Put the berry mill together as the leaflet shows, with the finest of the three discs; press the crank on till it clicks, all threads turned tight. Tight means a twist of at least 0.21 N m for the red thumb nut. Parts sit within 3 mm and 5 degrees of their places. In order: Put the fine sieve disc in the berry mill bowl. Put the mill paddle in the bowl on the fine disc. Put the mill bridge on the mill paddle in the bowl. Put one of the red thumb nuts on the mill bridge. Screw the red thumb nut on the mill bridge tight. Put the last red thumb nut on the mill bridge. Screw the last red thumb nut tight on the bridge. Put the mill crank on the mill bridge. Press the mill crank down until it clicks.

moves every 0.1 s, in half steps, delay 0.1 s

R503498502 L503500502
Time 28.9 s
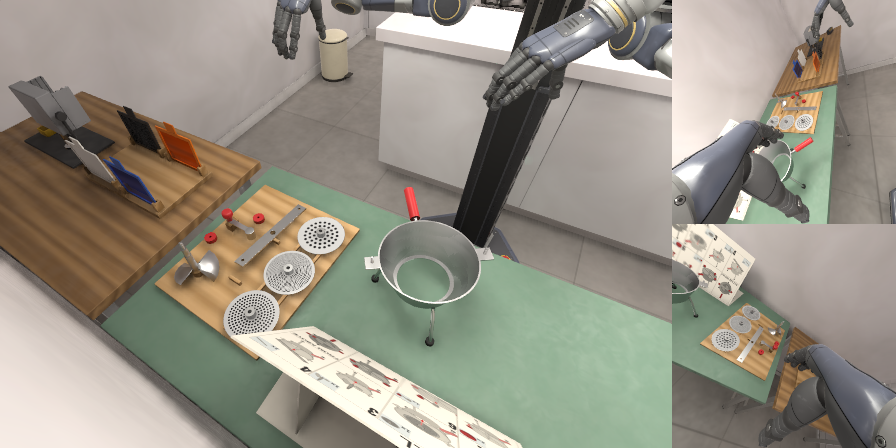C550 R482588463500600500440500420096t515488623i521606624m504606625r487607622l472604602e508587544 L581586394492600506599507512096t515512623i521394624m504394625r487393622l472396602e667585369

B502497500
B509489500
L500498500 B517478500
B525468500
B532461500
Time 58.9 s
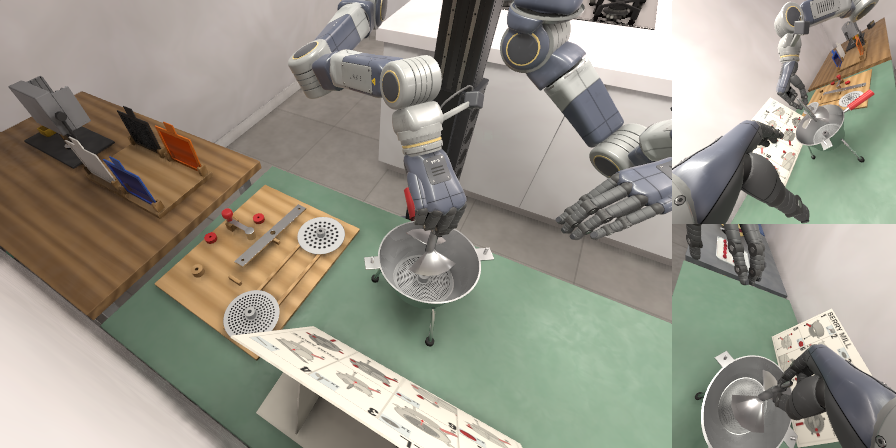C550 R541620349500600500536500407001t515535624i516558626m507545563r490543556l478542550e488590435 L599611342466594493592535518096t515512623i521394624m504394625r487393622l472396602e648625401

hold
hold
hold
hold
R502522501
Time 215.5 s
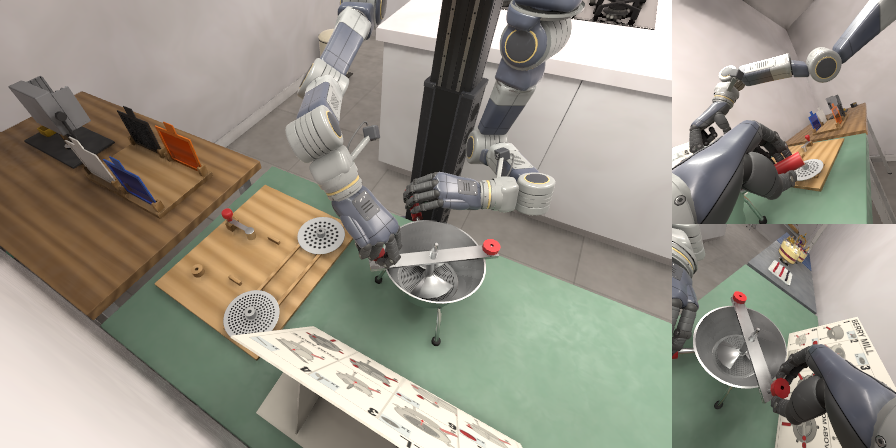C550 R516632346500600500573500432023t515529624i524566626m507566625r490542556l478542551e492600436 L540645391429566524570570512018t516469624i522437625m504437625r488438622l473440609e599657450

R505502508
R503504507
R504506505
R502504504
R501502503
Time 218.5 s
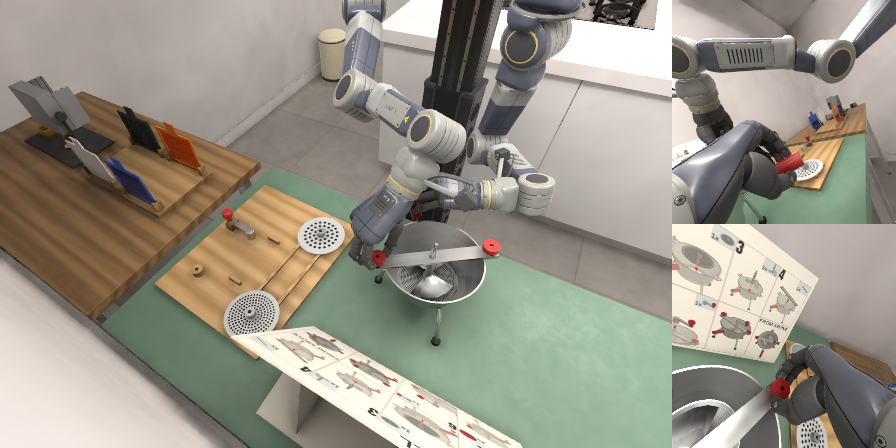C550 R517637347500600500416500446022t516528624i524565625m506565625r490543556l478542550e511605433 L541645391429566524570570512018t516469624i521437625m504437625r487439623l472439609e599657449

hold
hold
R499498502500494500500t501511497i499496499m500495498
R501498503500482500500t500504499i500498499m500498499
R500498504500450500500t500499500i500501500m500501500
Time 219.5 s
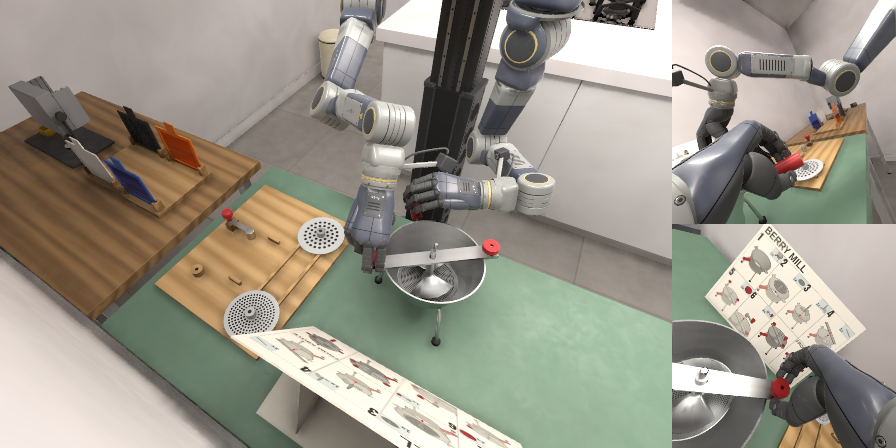C550 R517637347499600501482500402029t516525625i524569625m506569625r490543556l478542550e497615440 L540645391429566524570570512018t516469624i521437625m504437625r487439623l472439609e599657450

R499498502501400498500l500500502
R499498502498402499500t499500500i500501500m500501500r500499504l500499503
R501498503498412499500r500499503l501498506 Lm500503498r501505498l501501500
R502498504498426499500
R502498504498456499500r500500502
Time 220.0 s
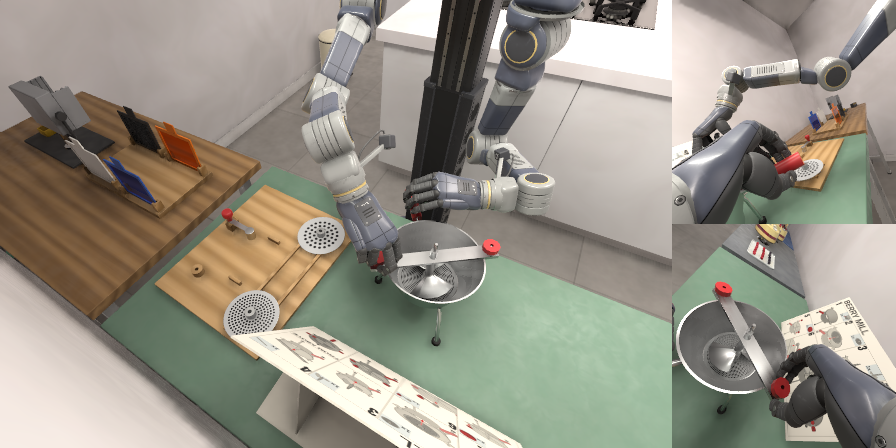C550 R517637347500600500564500423031t515524625i524570625m506570625r490541560l479540555e492610439 L540645391429566524570570512018t516469624i521437625m504437625r488439622l473439609e599657450

R501498503500484500500r500500502l500500502
Rl500500502
Rr500500502
Rt500505500i499498501m501496500r500499504l500500502
R498500503500504500500i499497501m501495500
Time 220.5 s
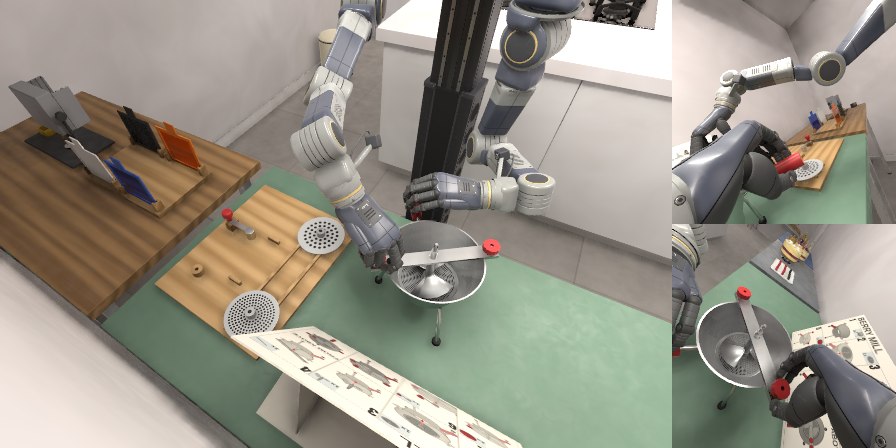C550 R517637347500600500573500432031t515524625i524570625m506570625r490541563l479539559e494604436 L540645391429566524570570512018t516469624i521437625m504437624r488439622l473439609e599657450

R498500503500506500500t500505500i500496500m500495500
R500500504500508500500t500502500i500494500m500498500
R500500504500508500500t499500500i500494500m499500500
R498498503500506500500t500505499i500498500m500497499l501500499
R498498503500512500500t501510497i499497498m500495498r500500497l501500498 Lm500503499r500504498l499500500
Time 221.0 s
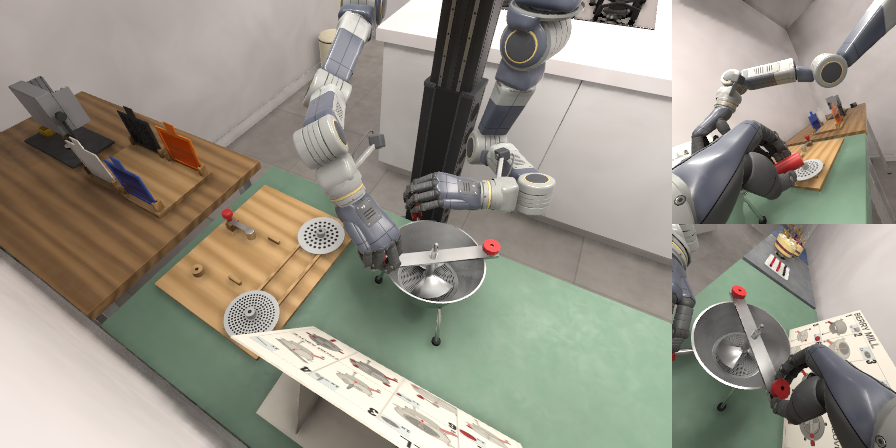C550 R517637347500600500569500428024t515527625i524565626m506567626r490540566l478539560e493606437 L540645391429566524570570512018t516469624i521437625m504437624r488439622l473439609e599657450

R498500503500544500500t502513497i499496498m500494498l501500497
R499500502500580500500t502509497m500495498
R501498503500594500500t501508498r500500497l501500497e493536519
R501498503500598500500t501510497m500494498
R501498503500598500500t501511497i499495498r500500497l500500498
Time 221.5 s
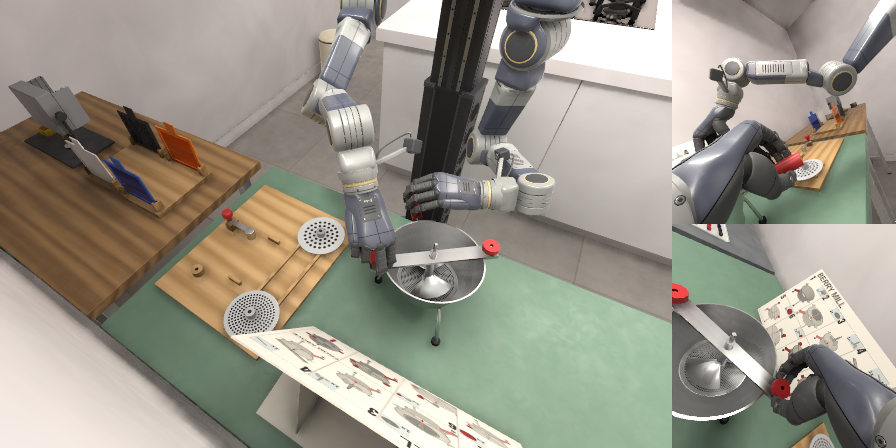C550 R517637347500600501517501401022t515529624i524566625m507566625r491540562l479539556e491614441 L540645391429566524570570512018t516469624i521437625m504437625r487439622l472439609e599657449

R501498503500598500500t501513497i499494498m499493498r500500497l500500498
R499498502500598500500t501512497l500500498
R499498502499596502500i499494499r499501497l500501498
R499498502499588502500m500494498l500501498
R499498502500574500500
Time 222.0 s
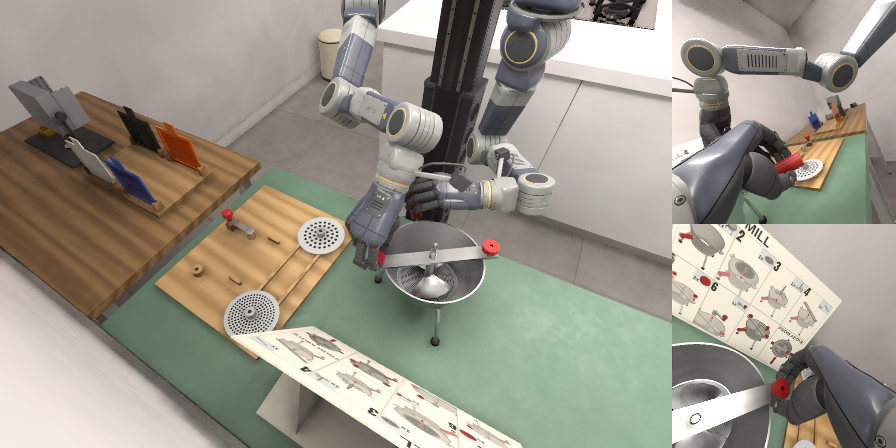C550 R517637347500600500433500426022t515529624i524565625m506566625r490540558l479540553e503611436 L540645391429566524570570512018t516469624i521437625m504437625r487438622l472439609e599657449

R500498504500544500500
Rt502513497r500501499l500501499
hold
hold
R499498502498494499500t501506498i499497499m500497499
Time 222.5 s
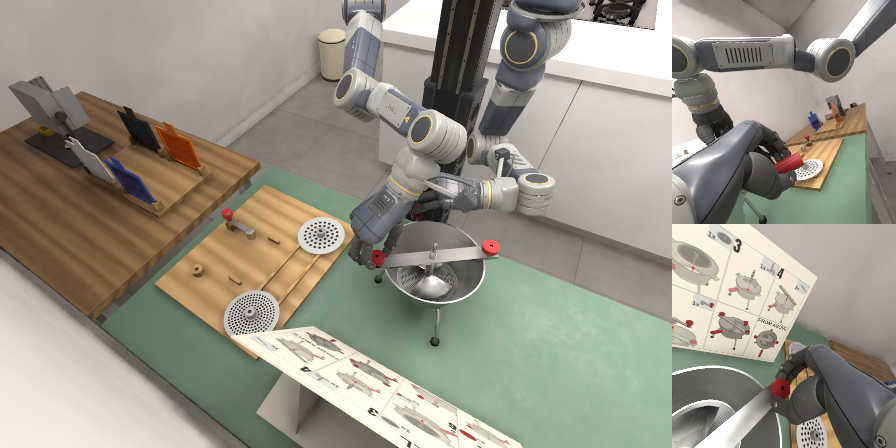C550 R517637347500600500415500447022t515529624i524565625m506566625r490541557l478541551e512605433 L540645391429566525570570512018t516469624i521437625m504437625r487438622l472439609e599657449

R499498502500482500500t499500500i500499500m500499500r500499500l500499501
R499498502500450500500t500498500i500502500m500502500e454530517
R501500503500418500500t499498500i500503500m500503500
R499500506500404500500t499497500i500504500m500504500
R497498505498402499500e439532530
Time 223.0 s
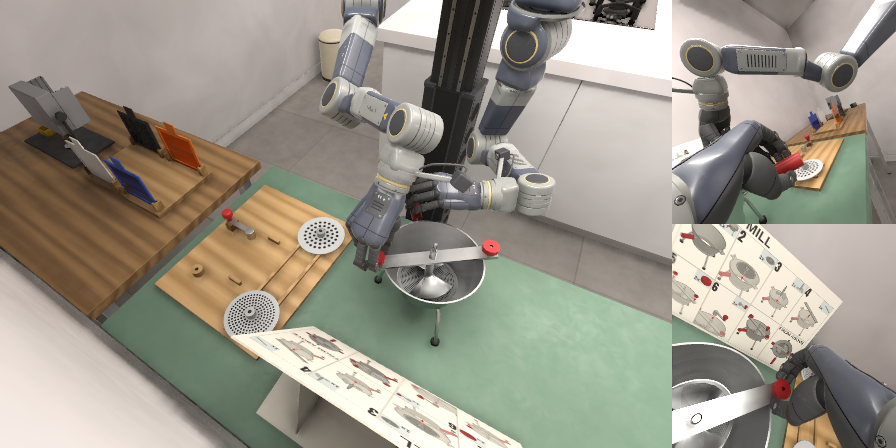C550 R517637347500600501447501415027t516526625i524567625m506568625r490540557l478540552e503611436 L540645391429566524570570512018t515469624i521437625m504437625r487438622l472439609e599657449

R501498503498402499500 Lt500489497m500502499r501503499l501501500
R501498503500400500500r500500503l501500502
R501498503500400500500r500499504l501498503
R499498502499404497500r500500507l501499505
R499498502499412497500r500500505
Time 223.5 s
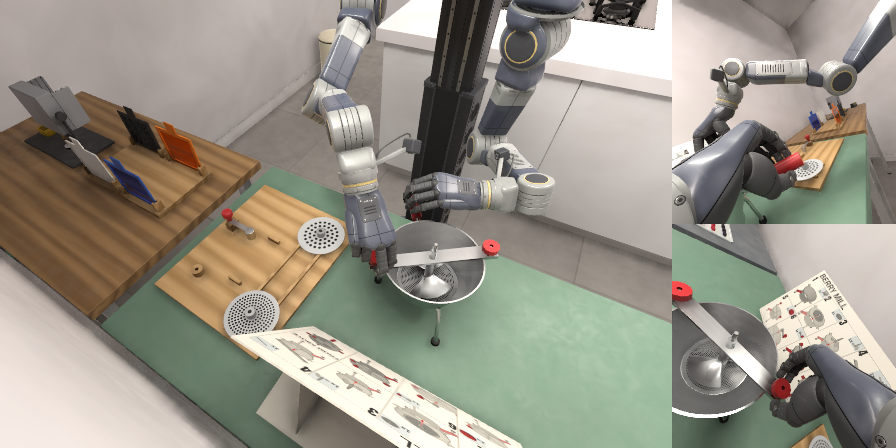C550 R517637347500600501545501410031t515524625i524570626m506570625r490540561l479539555e491612440 L540645391429566524570570512018t515469624i521437625m504437625r488438622l473439609e599657449

R501496503498426499500
R502496504498456499500r500500502l500500502
R502498504500484500500r500500502
Rl500500502
hold
